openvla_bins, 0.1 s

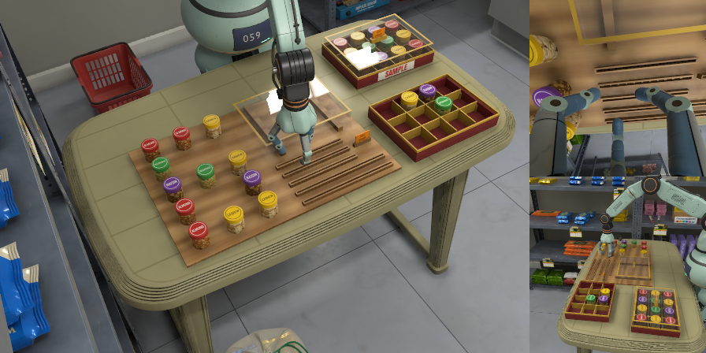R 81 -65 1366, 7 67 74, 99 6 -14, 57, tips 0 -36 146, 31 18 146, -31 18 146. Base. Camera 1048, -6 -68 -73

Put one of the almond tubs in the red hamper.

112 134 124 127 126 126 102 128 128 128 128 128 128 128 128 128 128 128 128
